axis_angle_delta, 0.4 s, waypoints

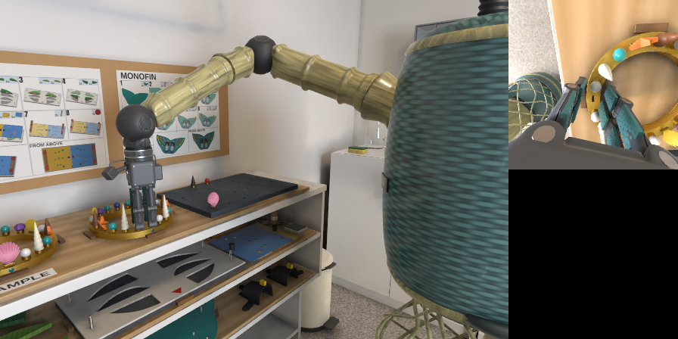R 747 -25 876, 0 0 -100, 64 -77 0, 34. Base. Camera 332 661 1162, 19 -96 -21, -98 -20 0

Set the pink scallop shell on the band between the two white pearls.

position: -1.6 -2.4 6.0; rotation: 0.03 -1.00 -0.08 0.5
base: 0.0 0.0 0.0
